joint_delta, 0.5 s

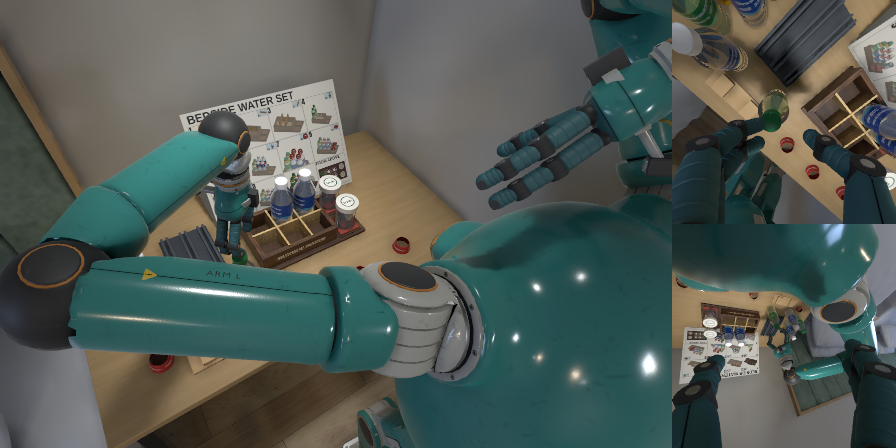R joints 139 28 -29 123 109 -97 21, 106 92 525, 33 54 -78, -59 76 28, 126, tips 0 -75 146, 12 74 147, -12 74 147. L joints 77 97 -63 123 -80 82 9, 367 352 203, 1 -1 -100, 81 -58 1, 41, tips 0 30 145, 12 -28 146, -12 -29 147. Torso joints 472. Base. Camera -110 411 775, 58 -32 -75, -39 -92 9

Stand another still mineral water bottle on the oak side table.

R503500500498501499500500t500500500i500500500m500500500 L584283507329466599552503t500501500i500498500m500499500 B500500500
